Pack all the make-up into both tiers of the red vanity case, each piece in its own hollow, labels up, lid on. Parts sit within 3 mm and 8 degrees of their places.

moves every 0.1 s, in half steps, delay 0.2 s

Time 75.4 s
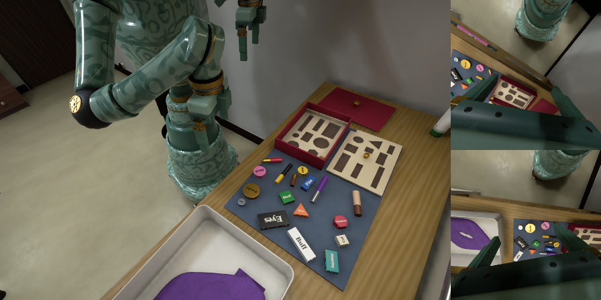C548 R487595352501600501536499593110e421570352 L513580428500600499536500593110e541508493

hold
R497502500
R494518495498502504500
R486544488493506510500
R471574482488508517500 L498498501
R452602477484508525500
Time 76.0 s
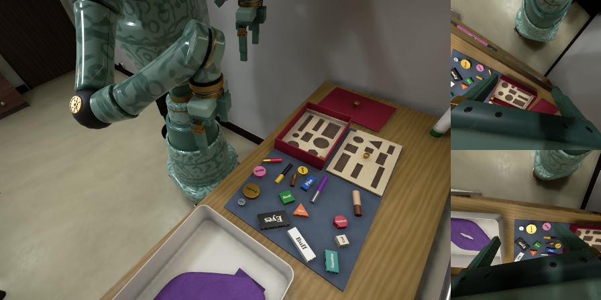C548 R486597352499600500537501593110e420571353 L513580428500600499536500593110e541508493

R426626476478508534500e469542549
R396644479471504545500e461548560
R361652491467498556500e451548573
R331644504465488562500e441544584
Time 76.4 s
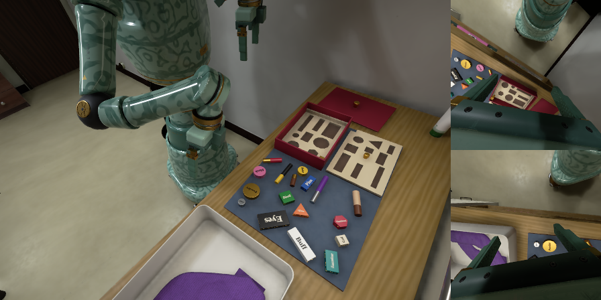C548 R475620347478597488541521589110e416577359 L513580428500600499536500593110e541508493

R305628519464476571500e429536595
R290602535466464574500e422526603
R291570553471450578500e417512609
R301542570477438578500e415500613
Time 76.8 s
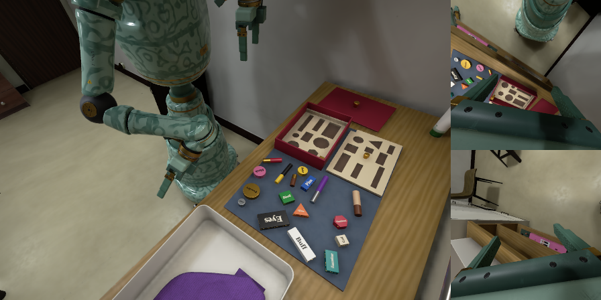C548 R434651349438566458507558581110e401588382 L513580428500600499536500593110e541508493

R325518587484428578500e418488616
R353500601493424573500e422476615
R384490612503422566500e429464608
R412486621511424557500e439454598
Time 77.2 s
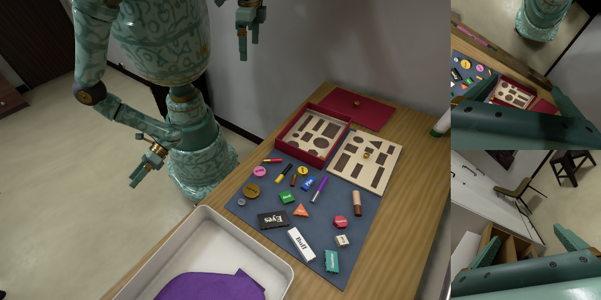C548 R401657363440529426447555564110e388587399 L513580428500600499536500593110e541508493

R434486624517430548500e449452587
R452486621519438538500e459452575
R466488610519448531500e469458562
R476488594517460522500e477464548
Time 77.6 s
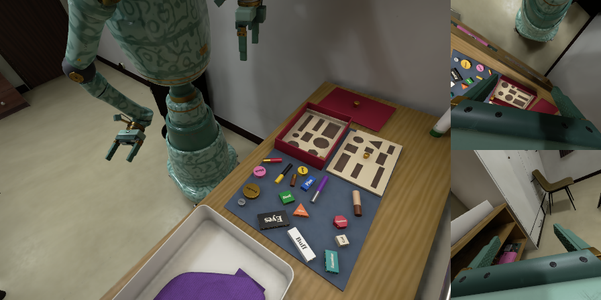C548 R383654391481520404404519522110e373576424 L513580428500600499536500593110e541508493

R485492569514470515500e484474532
R491494540507484510500
R495498516502494503500
hold
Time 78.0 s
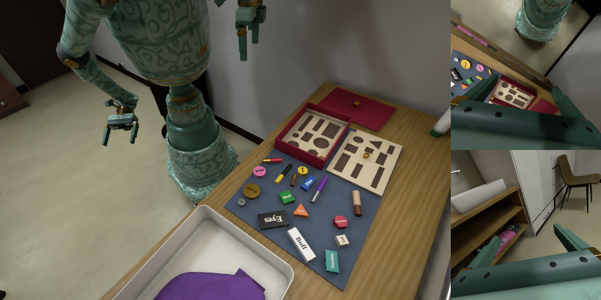C548 R380652406500528404400507502110e370571430 L513580428500600499536500593110e541508493

hold
R502498499500500500500
hold
B503494495
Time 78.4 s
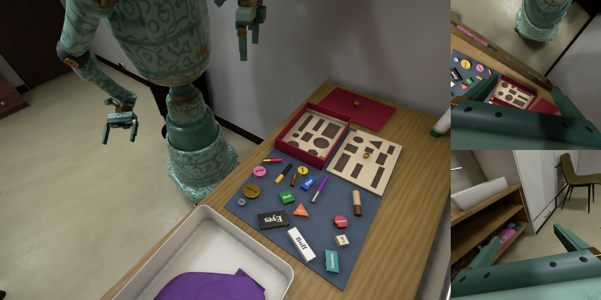C548 R379652407501528404400506501110e370570431 L513580428500600499536500593110e541508493

B508484487
R499502496 B513472477
B518461468
B522453460
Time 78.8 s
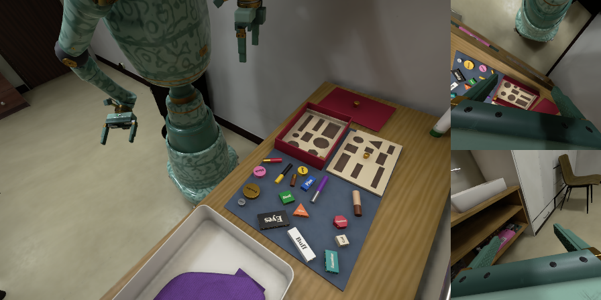C548 R378652403498528404400506504110e369570427 L512580420500600499539501592110e542508483

B524446455
B526441451
B527439450
B527440450
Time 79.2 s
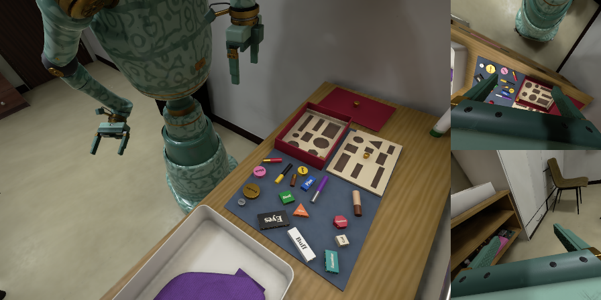C548 R371652389488528405401506515110e366570417 L507580392500600499549501587110e544508457

B525443453
B523448457
B520456464
B516465471
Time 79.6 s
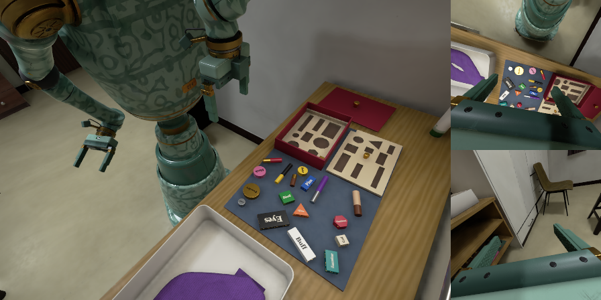C548 R361652372474528408404506528110e359570400 L495580355500600500561500579110e541508414

B511476480
B506488490
hold
hold
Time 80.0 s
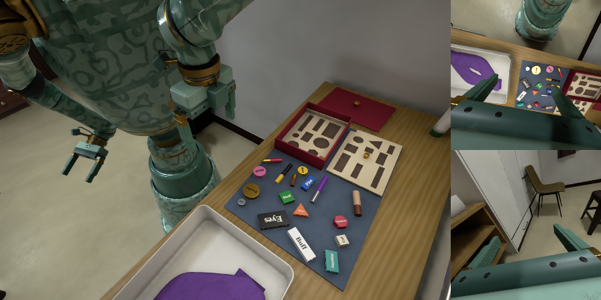C548 R354652363467528410407506536110e354570391 L487580336500600500567500575110e536508389

hold
hold
L509494505
L525486516
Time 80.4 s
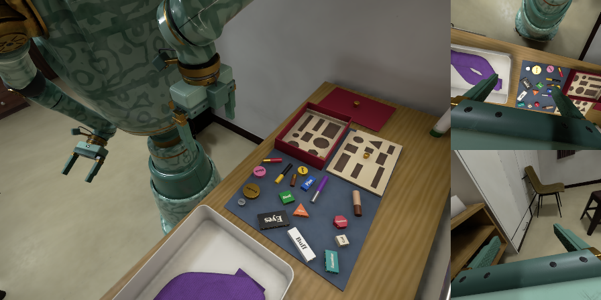C548 R354652364467528410407506536110e353570390 L487580337500600499567500575110e536508388

L550476532
L566468543
L576460550
L579458550
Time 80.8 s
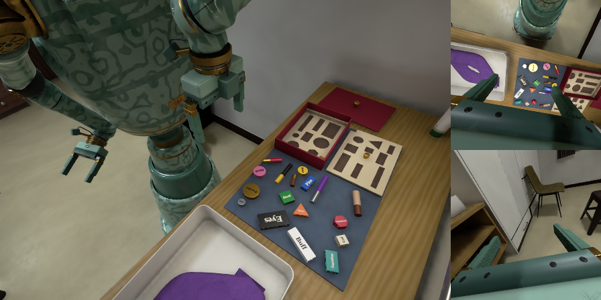C548 R354652364467528410407506536110e353570390 L496576342500600499567501575110e542505396

L580458552
L583458552
L581458553
L583458552
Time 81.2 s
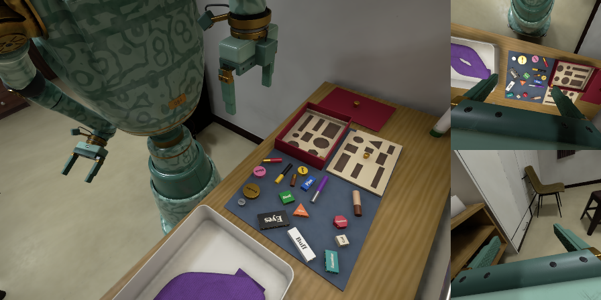C548 R354652364467528410407506536110e353570390 L513567353500600499567501575110e551499414

L580460552
L583458552
L583458552
L582458551
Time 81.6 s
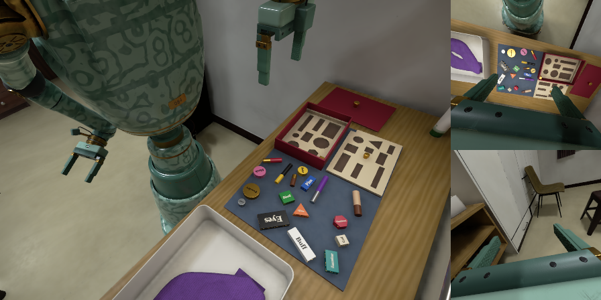C548 R354652364467528410407506536110e353570390 L527560362500600499567501575110e554495428

L574462547
L562468538
L544478527
L528486516
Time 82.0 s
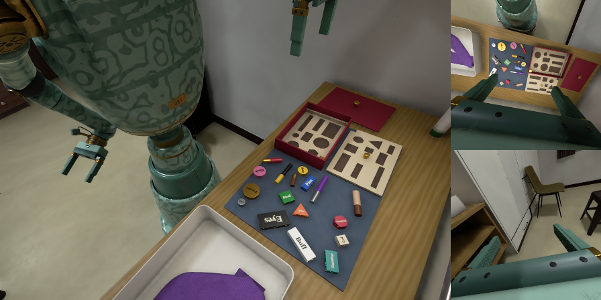C548 R354652364467528410407506536110e353570390 L545551373500600499567501575110e554493446

L513492507
L504496502500500500500
hold
hold
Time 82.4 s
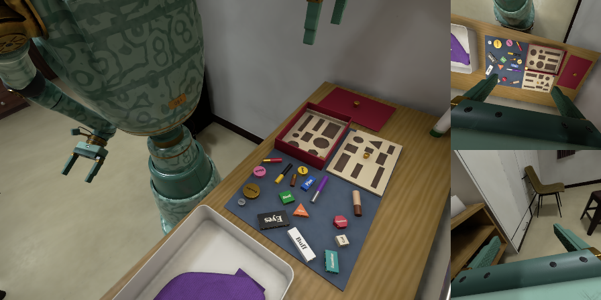C548 R354652364467528410407506536110e353570390 L549549376500600499567500575110e554492448

R500502500 L500502500
R500508500e502508499 L500508500e503514498
R500516500e502516499 L502518499e506526498
R500526500e503526498 L502530499e508536497
R500534500e506534498 L502538499e508542497
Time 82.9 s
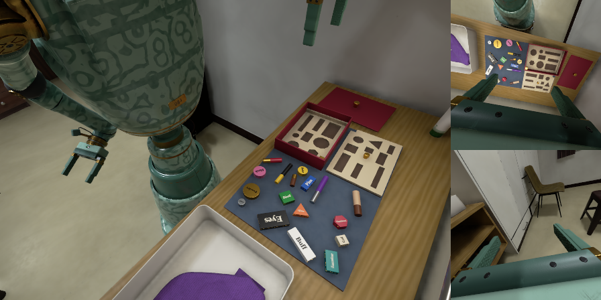C548 R354654364467528410407506536110e354572390 L549551376500600499567500575110e554495448

R498544501e510542497 L500546500e510550497
R498552501e515550493 L500552500e512556496
R500552500501500502500e517552492 L500552500e512556496
R500546500e512546493 L500548500501500502500e510550497
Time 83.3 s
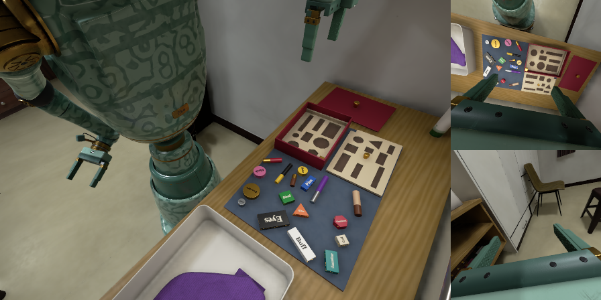C548 R354663364467528410407506535110e356580389 L549561375500600499567500575110e556505448

R500540500e509540495 L500542500e510546497
R500538500e508538497 L500538500e510546497
R500542500e509542495 L500540500e510548497
R498546501e512546493 L500546500e510552497
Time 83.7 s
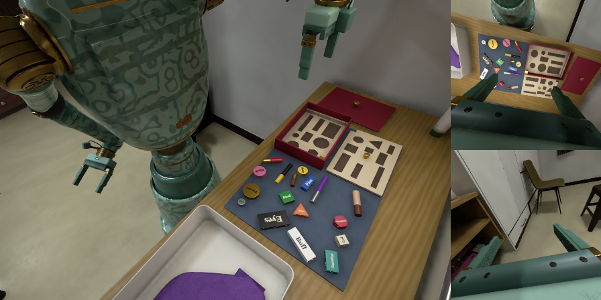C548 R354671364467528410407505536110e358588388 L549569375499600500567501575110e558513447

R498548501e515548493 L499550498e512554496
R500544500e512544493 L499544498e512550496
R500542500e512544493 L500542500e512550496
R498540501e512542493 L498542501e512550499
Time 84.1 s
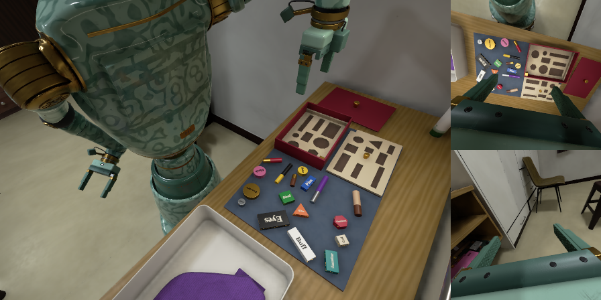C548 R353681364467528410407505536110e361597387 L549579375500600500567500575110e560523447

R498544501e515544493 L500544500e513550497
R500546500e517546492 L500544500e512550496
R500546500e517548492 L500546500e515554496
R501542502e514544492 L500544500e513552497
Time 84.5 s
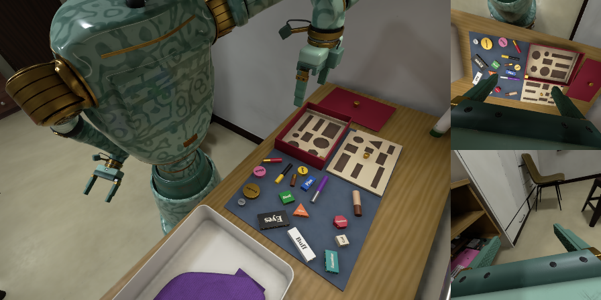C548 R353691364467528410407505535110e365609385 L549589375499600500567501575110e564537446

R500546500e518548491 L498546501e515554496
R500546500e518548491 L498544501e514552495
R500544500e518546491 L500542500e514552495
R500546500e521548491 L500544500e515554496
